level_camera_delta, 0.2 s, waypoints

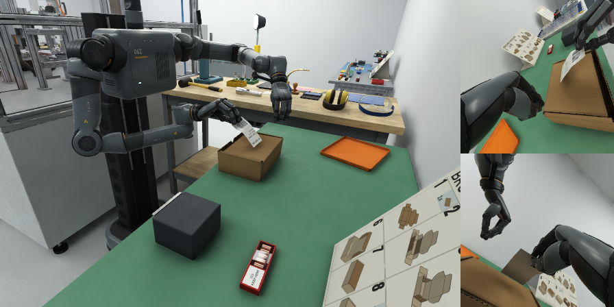R 32 290 852, 80 45 -40, 39 -90 -21, 0, tips 17 40 123, 24 53 124, 6 52 125, -13 47 120. L 189 304 931, 1 99 -13, -14 13 98, 0, tips 15 -45 121, 24 -51 125, 6 -50 124, -13 -51 121. Base. Camera 1275, 1 44 90, 100 -3 0

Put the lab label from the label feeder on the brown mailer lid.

R512505514498499497500t502510497i499494497m500496498r500500500 L500500500500500500501t506471483i498520489m500510494r500500500 B500500500
